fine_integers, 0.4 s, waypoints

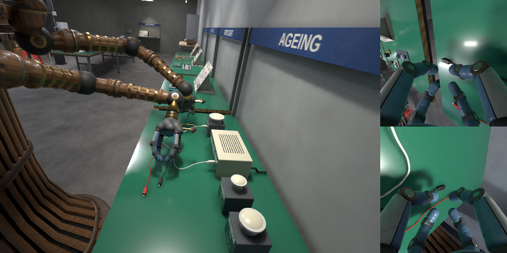R 579 -155 83, -29 -65 -70, -85 -15 50, 37, tips 0 -29 179, 28 0 179, 0 28 178, -28 0 179. L 834 362 83, 28 65 -71, 46 -74 -50, 38, tips 0 29 179, 29 0 179, 0 -28 179, -28 0 179. Camera 467 -770 586, 29 83 -48, 95 -29 8
57870,-15502,8280,19313,-13516,1831,3673,0,-2851,17861,2842,37,17911,21,2782,17830,-2830,10,17855,83400,36222,8337,-23842,-4651,-5663,3757,0,2893,17898,2933,30,17923,-45,-2824,17903,-2845,-22,17853

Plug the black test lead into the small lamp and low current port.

55831,-20610,4373,19354,-13588,1595,3690,0,-2829,17840,2765,-37,17842,24,2807,17840,-2827,25,17857,85895,41015,4325,-23926,-4371,-5738,3744,0,2962,17807,2915,0,17934,-46,-2831,17910,-2807,-76,17872
